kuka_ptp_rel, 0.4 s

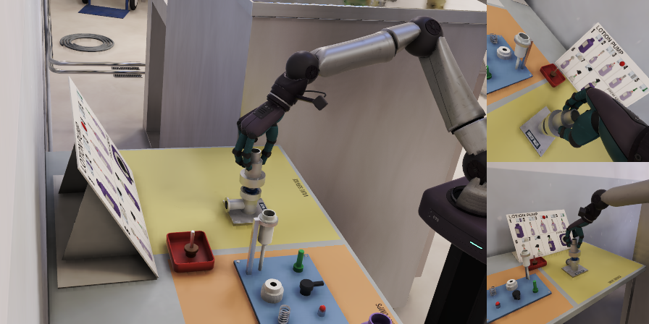R joints 86 49 77 88 -42 45 -10, 534 -287 142, 0 0 -100, 100 1 0, 30, tips 15 26 124, 23 70 125, 5 71 125, -10 43 56, -22 42 50. Torso joints 619. Base. Camera 1341 668 821, -55 -68 -48, -81 57 11

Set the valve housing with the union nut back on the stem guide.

PTP_REL {A1 -0.56, A2 7.11, A3 3.74, A4 -3.94, A5 0.68, A6 6.50, A7 -13.02}
GRIP(14.3)
